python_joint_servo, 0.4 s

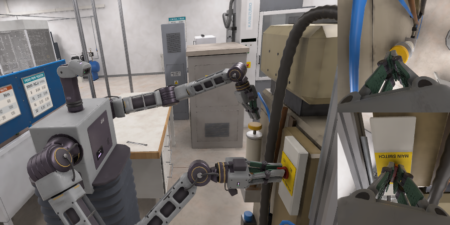R joints 28 19 -13 110 -4 -47 43, 760 -250 1291, 100 0 -1, 0 95 31, 10. L joints 92 20 -63 53 -115 93 -39, 809 186 1300, 37 -3 -93, -85 -41 -33, 0. Torso joints 463. Camera 520 -847 1729, -11 93 -36, 99 9 -8
right.servo_j([0.486, 0.337, -0.228, 1.922, -0.066, -0.816, 0.759])
right.gripper.move(0.010)
left.servo_j([1.611, 0.356, -1.093, 0.927, -2.012, 1.628, -0.674])
left.gripper.move(0.000)
torso.move(0.463)

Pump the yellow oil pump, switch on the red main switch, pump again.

right.servo_j([0.452, 0.147, -0.115, 1.921, -0.050, -0.804, 0.988])
right.gripper.move(0.000)
left.servo_j([1.610, 0.357, -1.093, 0.927, -2.012, 1.627, -0.674])
